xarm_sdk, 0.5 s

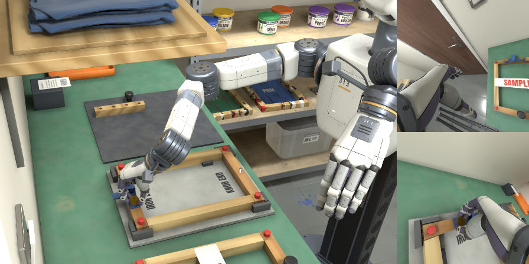R 698 -260 62, 0 1 -100, 48 -88 -1, 21, tips 14 29 125, 24 65 126, 6 64 125, -10 43 56, -22 42 51. L 612 255 411, 0 0 -100, -97 -24 0, 96, tips 15 12 123, 21 -106 124, 4 -106 125, -13 -107 122, -28 -104 102. Base. Camera 1209 550 924, -56 -62 -56, -76 65 5
right.set_servo_cartesian([697.9, -260.0, 62.0, -179.7, -0.2, 28.6])
right.set_gripper_position(187)
right.move_thumb(14.5, 28.5, 124.7)
right.move_index(24.3, 65.0, 125.7)
right.move_middle(5.8, 64.4, 124.6)
right.move_ring(-9.7, 43.4, 55.6)
right.move_little(-21.9, 41.9, 50.9)
left.set_servo_cartesian([612.0, 255.2, 411.2, -180.0, -0.2, -76.3])
left.set_gripper_position(850)
left.move_thumb(15.1, 12.0, 123.1)
left.move_index(21.1, -105.7, 124.2)
left.move_middle(4.0, -106.2, 125.3)
left.move_ring(-12.5, -106.9, 121.5)
left.move_little(-28.1, -104.4, 102.2)
base.move(0.0, 0.0, 0.0)

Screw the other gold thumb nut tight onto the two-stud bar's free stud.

right.set_servo_cartesian([697.3, -260.4, 61.3, -179.5, -0.2, 87.1])
right.set_gripper_position(253)
right.move_thumb(15.5, 24.5, 124.7)
right.move_index(24.3, 69.0, 125.7)
right.move_middle(5.8, 67.8, 124.6)
right.move_ring(-9.7, 41.0, 61.9)
right.move_little(-22.0, 40.7, 55.1)
left.set_servo_cartesian([611.5, 254.6, 411.6, -179.9, -0.2, -76.3])
